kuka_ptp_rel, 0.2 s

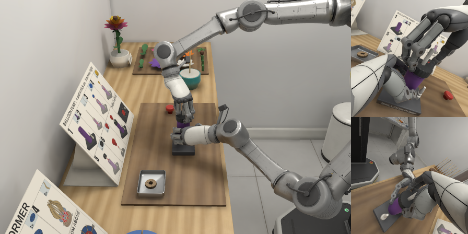R joints 91 17 -131 33 1 76 62, 700 10 151, 0 0 -100, -55 83 0, 48, tips 13 19 134, 26 83 135, 7 83 135, -11 43 68. L joints 30 26 -56 92 -19 -42 138, 701 10 80, 43 -75 -50, -87 -49 -1, 39, tips 14 -22 134, 26 -76 135, 7 -79 135, -10 -77 131. Torso joints 722. Base. Camera 569 1084 906, 12 -81 -58, -99 -14 -2

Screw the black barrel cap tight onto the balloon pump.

R: PTP_REL {A1 -0.02, A2 0.00, A3 0.05, A4 -0.01, A5 -0.06, A6 -0.01, A7 0.01}
R: GRIP(33.3)
R: SET_thumb({thumb_x -0.9, thumb_y -2.2, thumb_z 0.9})
R: SET_index({index_x 0.6, index_y -1.9, index_z -1.2})
R: SET_middle({middle_x 0.0, middle_y -1.7, middle_z -0.6})
R: SET_ring({ring_x 0.0, ring_y 0.0, ring_z -1.0})
L: GRIP(24.1)
L: SET_thumb({thumb_x 0.0, thumb_y 0.0, thumb_z -1.0})
